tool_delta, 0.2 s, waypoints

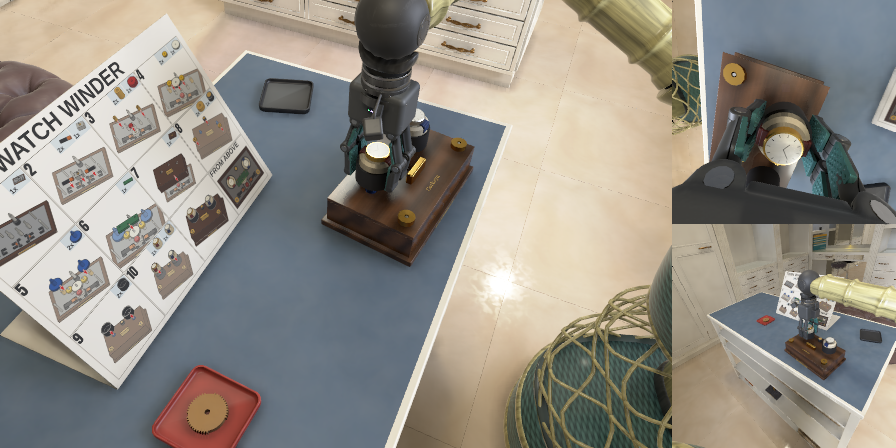R 74 549 589, 0 100 0, -86 0 51, 56. Base. Camera 653, 2 76 65, 100 -3 0

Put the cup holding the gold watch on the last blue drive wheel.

R510500501500500500490 B499500500
